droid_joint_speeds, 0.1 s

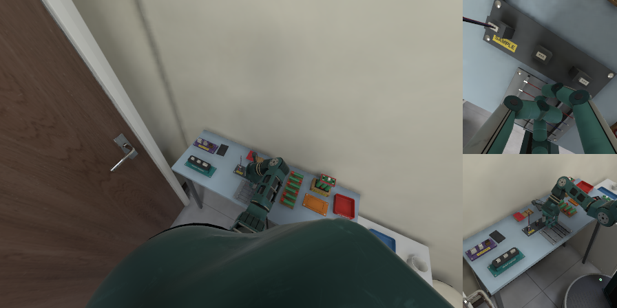R joints 65 21 74 46 -95 93, 341 -340 36, 9 5 -99, -89 -44 -11, 14, tips 0 22 122, 10 6 152, -11 6 152. Torso joints 720. Base. Head -35 55. Camera 89 -42 824, 47 -33 -82, -57 -82 0

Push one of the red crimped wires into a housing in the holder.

[0.00, 0.00, 0.00, 0.00, 0.00, 0.00, 0.90, 0.000, 0.001, 0.018, 0.000, 0.000, 0.000, 0.000, 0.000, 0.000, 0.000, 0.000, 0.000, 0.00, 0.00, 0.00]
